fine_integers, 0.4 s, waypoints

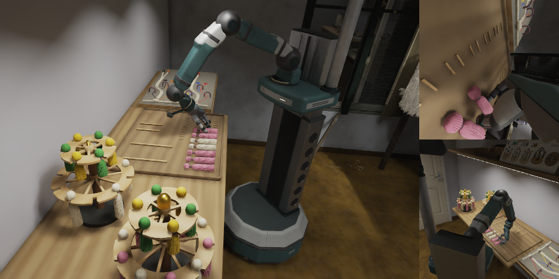R 433 -64 24, -28 65 -71, -78 -58 -23, 20, tips 15 22 125, 15 71 125, 6 44 74. Base. Camera 1049 901 658, -47 -72 -51, -85 52 6
43266,-6409,2423,-22861,10230,7569,2050,1493,2198,12472,1511,7112,12526,580,4384,7428,0,0,0

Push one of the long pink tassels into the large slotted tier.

43245,-6466,2354,-22859,10232,7555,1156,1501,2892,12473,1510,6613,12526,569,4401,7458,-2,0,0
